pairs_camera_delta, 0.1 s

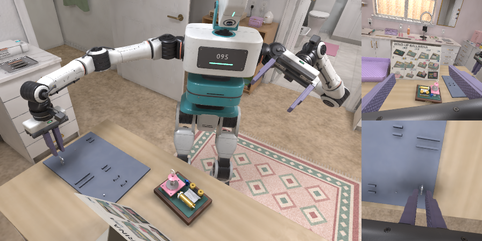R -469 113 887, -5 78 62, -57 49 -66, 18. L 286 -84 722, -69 62 -36, -72 -64 27, 128. Base. Camera 1562, 6 -78 -62

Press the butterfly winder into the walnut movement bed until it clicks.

R: position x=+0 y=+17 z=+13 rotation rx=+0.5 ry=-0.3 rz=-0.4 | L: position x=+0 y=+0 z=+0 | base forward=+0 left=+0 turn_left=+0.0
